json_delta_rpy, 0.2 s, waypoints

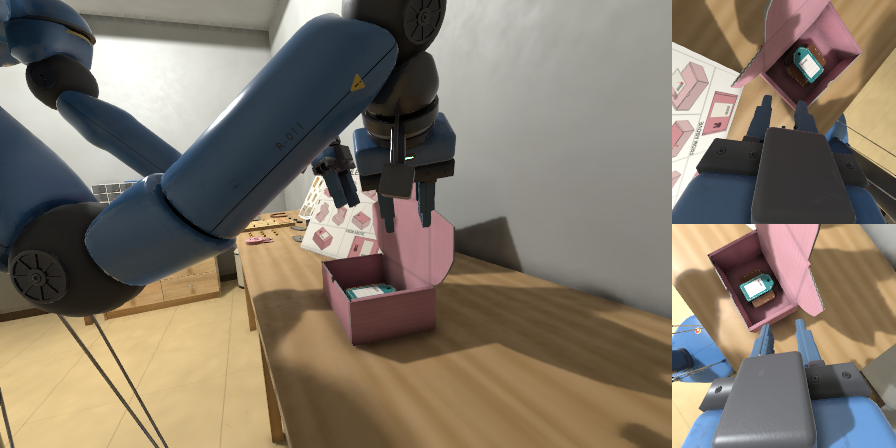R 633 -230 200, 30 53 -80, 93 -35 11, 34. L 639 63 195, 18 -41 -90, -82 -57 10, 35. Base. Camera 458 -576 264, 23 96 -18, 97 -24 -7

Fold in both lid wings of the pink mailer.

{"right": {"position": {"x": 30.1, "y": -6.8, "z": -5.6}, "rotation": {"roll": 0.7, "pitch": 0.8, "yaw": 8.4}}, "left": {"position": {"x": 7.4, "y": 15.5, "z": 6.0}, "rotation": {"roll": -2.2, "pitch": -2.8, "yaw": -7.8}}}
